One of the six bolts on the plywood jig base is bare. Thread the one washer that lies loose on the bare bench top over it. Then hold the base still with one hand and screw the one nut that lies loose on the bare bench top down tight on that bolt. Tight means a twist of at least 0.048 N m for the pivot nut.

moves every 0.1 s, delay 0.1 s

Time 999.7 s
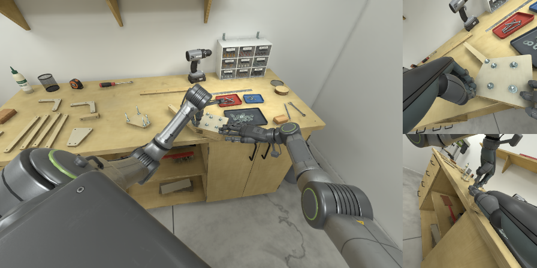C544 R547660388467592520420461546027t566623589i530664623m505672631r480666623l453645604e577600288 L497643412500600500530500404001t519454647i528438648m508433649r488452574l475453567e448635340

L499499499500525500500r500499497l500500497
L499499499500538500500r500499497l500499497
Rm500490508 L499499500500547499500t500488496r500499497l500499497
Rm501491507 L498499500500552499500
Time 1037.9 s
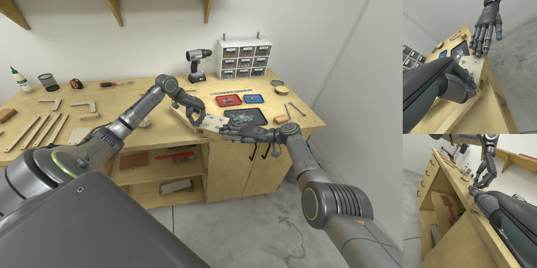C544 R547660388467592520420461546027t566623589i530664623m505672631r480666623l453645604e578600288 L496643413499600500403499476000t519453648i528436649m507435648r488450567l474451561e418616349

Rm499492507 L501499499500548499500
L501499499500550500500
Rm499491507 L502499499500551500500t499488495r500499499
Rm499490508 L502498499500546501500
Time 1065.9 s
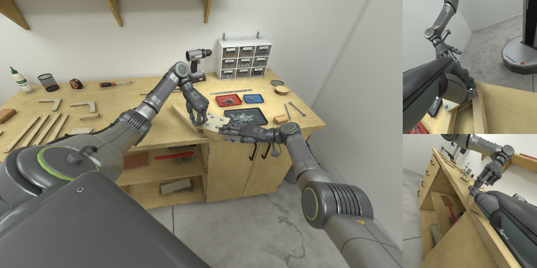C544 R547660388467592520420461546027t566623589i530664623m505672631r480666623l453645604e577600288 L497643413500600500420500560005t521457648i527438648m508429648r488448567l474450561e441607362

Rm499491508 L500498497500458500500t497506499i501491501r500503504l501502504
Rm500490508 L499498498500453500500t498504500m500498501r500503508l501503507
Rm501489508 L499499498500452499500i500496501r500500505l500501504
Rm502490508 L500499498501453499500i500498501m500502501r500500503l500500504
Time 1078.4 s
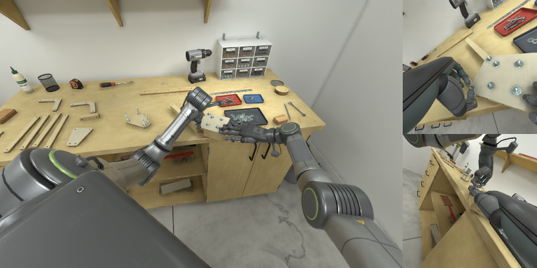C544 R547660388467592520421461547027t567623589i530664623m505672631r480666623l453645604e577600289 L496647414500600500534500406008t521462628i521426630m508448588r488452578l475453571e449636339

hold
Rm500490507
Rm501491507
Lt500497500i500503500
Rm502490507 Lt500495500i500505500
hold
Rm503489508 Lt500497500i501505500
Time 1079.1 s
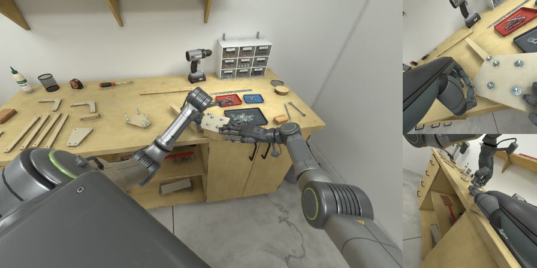C544 R547660388467592520420461547027t566623589i530664623m505672631r480666623l453645604e577600289 L496647414500600500534500406002t521459628i521429630m508448588r488452578l475453571e449636339

Rm503491507 Lt500502500i501505500
Rm503492507 Li501505500
Rm503493506 Lt500500499i500501499
Rm502493506 Lt500496498i500503497m500500498r500500498l500500498
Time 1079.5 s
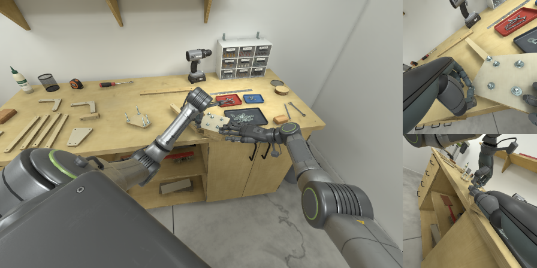C544 R547660388467592520420461547027t566623589i530664623m506672631r480666623l453645604e577600288 L496647414500600500534500406001t521460628i522433630m508448588r488452578l475453571e449636339

Lm500500496r500500496l500500497
Rm500492507 Lt500496499i500503499l501500497
L500499499i501504499m500500496r500500496l501499497
Rm499491508 Lt501496499i501505498m500500496r500500497l501499497
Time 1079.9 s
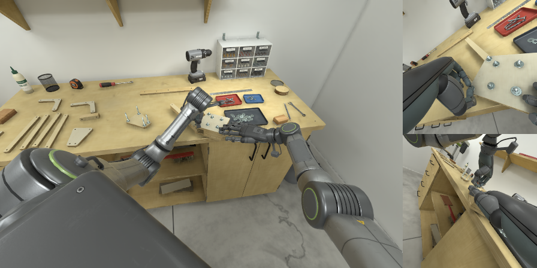C544 R547660388467592520420461547027t566623589i530664623m505673631r480666623l453645604e577600288 L496647414500600500534500406000t521458627i522433629m508448585r488452575l475453568e449636339

Rm499490508 Lt501495498i501506497m500500496r500500497l500499497
L500500499500501500500t501494498i501507497m500500496r500499497l500499497
Rm500492506 L500500499500505500500m500500496r500499497l500499497
Rm501493506 L500500499501511500500m500500496r500499497
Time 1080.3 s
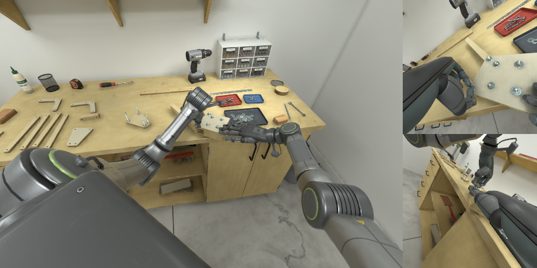C544 R547660388467592520420461546027t566623589i530664623m504672631r480666623l453645604e577600289 L496647414500600500533500406000t521458628i522433630m508448579r488452571l475452564e449635340

Rm502493505 L500500500500520500500m500499497l500499498
Rm503493505 L500500500500528500500t500494497m500499498r499499498l500499498
Rm504494505 L500500500500534500500
Rm504491506 L500500500500536500500
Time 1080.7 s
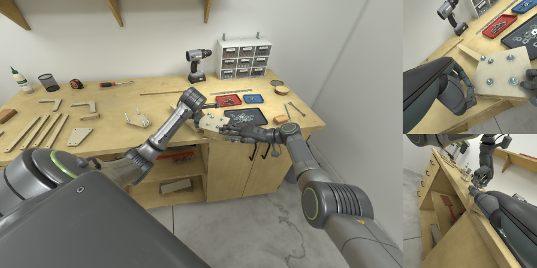C544 R547660388467592520420462547027t566623589i530664623m505673630r480666623l453645604e577600289 L497647414500600500509500400000t521458628i522433630m508447575r488451568l474450561e442635340

Rm504490508 L500500500500537500500m500499499r500498499
Rm504489509 L501500500500537499500
Rm503491508 L501500500500537499500
Rm502490508 L501500500500537499500
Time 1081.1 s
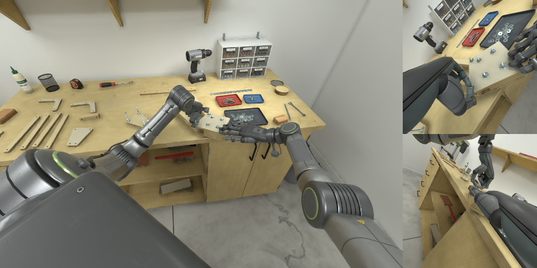C544 R547660389467592520421462547027t566623589i530664623m506672631r480666623l453645604e578600289 L497647415499600500460499408000t521458628i522434630m508446574r488449567l474450561e426629342

Rm501489508 L501500500500537499500
Rm500489508 L501500500500538499500
Rm499489508 L501500500500538499500
L501500500500537499500
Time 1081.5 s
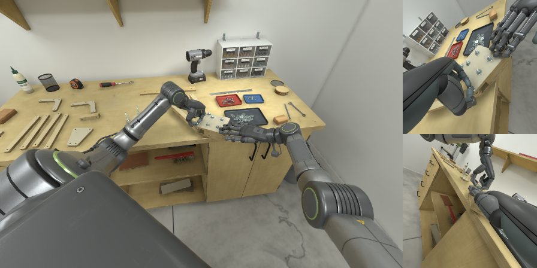C544 R547660389467592520421461547027t566623589i530664623m505672631r480666623l453645604e578600289 L497647415499600500428499431000t521458627i522434630m508446574r488449567l474450561e421624344

L501500500500537499500
L502500500500537499500
Rm501490508 L502500500500537499500
Rm502490508 L502500499500537499500
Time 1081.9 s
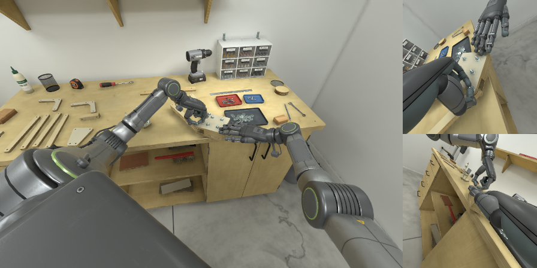C544 R547660388467592520420461547027t566623589i530664623m504672631r480666623l453645604e578600289 L498647415500600500405499468000t521458627i522434630m508446574r488449567l474450561e420619349

Rm503490508 L502500499500537500500
Rm504490508 L502500499500538500500
Rm504489508 L502500499500538500500
L502500499500538500500
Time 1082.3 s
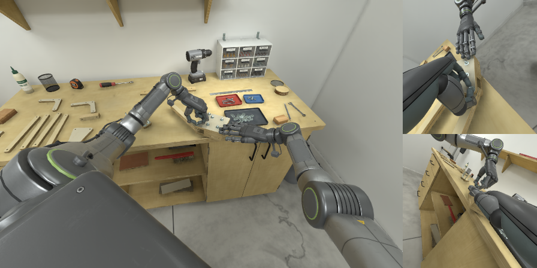C544 R547660388467592520420461547027t566623589i530664623m505672631r480666623l453645604e578600289 L498647415500600500401500512000t521458627i522434630m508446574r488449567l474450561e427615354

L502500499500537500500
Rm502489508 L502499498500537500500
L502499498499534500500
Rm501490508 L501499498499529500500
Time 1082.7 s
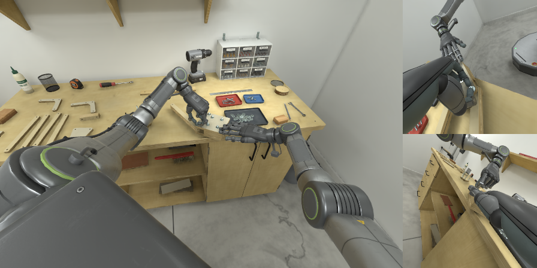C544 R547660389467592520421461547027t566623589i530664623m506672631r480666623l453645604e578600289 L499647414500600501416500554000t521458627i522434630m508446574r488449567l474450561e438610360

Rm500490508 L501499498500521501500
Rm499491507 L501499498500512501500
Rm499490508
Rm499490508
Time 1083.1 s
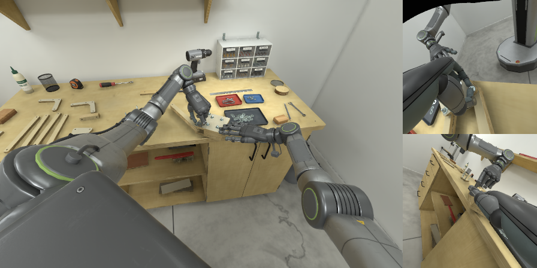C544 R547660388467592520420461547027t566623589i530664623m505672631r480666623l453645604e577600288 L498647414500600500430500572000t521458628i522434630m508446574r488449567l474450561e447607363

hold
Rm500489508
Lt500495498i501504498
Rm501489508 Lt500498499i500501499
L501499499500498500500t500501500i500499500
